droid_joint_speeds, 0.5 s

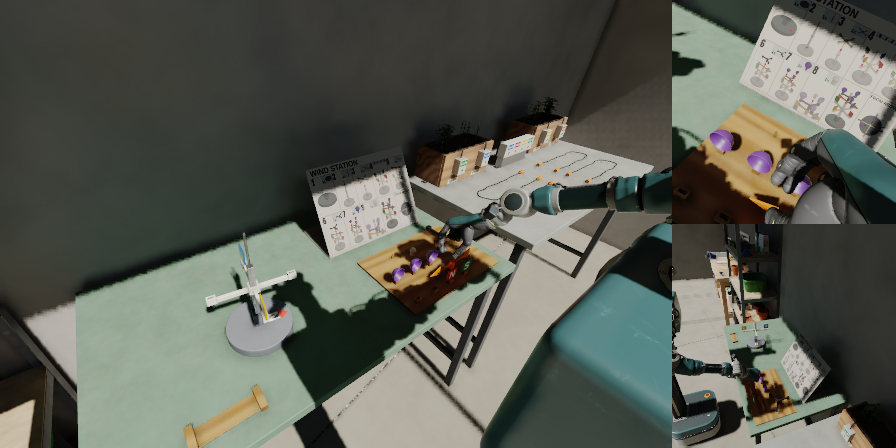R joints 44 88 -72 96 110 -25 -9, 468 -407 120, -1 29 -96, 100 7 1, 20, tips 14 29 124, 24 64 126, 6 64 125, -10 40 66, -21 39 59. Torso joints 731. Base. Camera 88 270 683, 67 -49 -56, -58 -81 2

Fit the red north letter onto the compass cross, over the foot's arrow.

[-0.15, -0.01, -0.07, -0.18, 0.64, 0.15, -0.56, 0.79, 0.000, 0.000, 0.000, 0.000, 0.000, 0.000, 0.000, 0.000, 0.000, 0.000, 0.000, 0.000, 0.000, 0.000, 0.000, 0.000, 0.000, 0.000, 0.000]
